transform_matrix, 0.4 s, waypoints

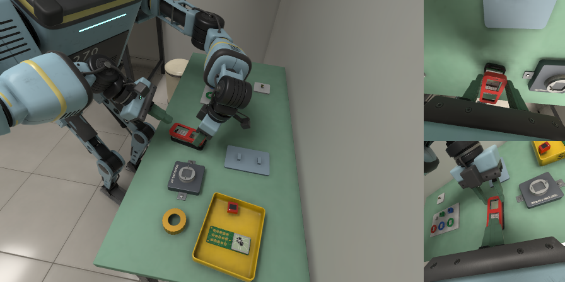R 448 -81 868, 56 43 -71, 32 -90 -29, 0. L 536 -33 806, -37 -4 -93, 14 -99 -1, 50. Base. Camera 760 -445 1313, -27 61 -75, 87 49 9
right matrix: 0.762 0.319 0.564 0.448 0.060 -0.901 0.429 -0.081 0.645 -0.293 -0.706 0.868; gripper: 0.000
left matrix: 0.920 0.136 -0.367 0.536 0.129 -0.991 -0.043 -0.033 -0.370 -0.008 -0.929 0.806; gripper: 0.050
base: 0.000 0.000 0.000

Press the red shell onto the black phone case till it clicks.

right matrix: 0.745 0.335 0.576 0.451 0.059 -0.894 0.444 -0.077 0.664 -0.297 -0.686 0.870
left matrix: 0.920 0.136 -0.366 0.537 0.129 -0.991 -0.043 -0.034 -0.369 -0.008 -0.929 0.803; gripper: 0.044
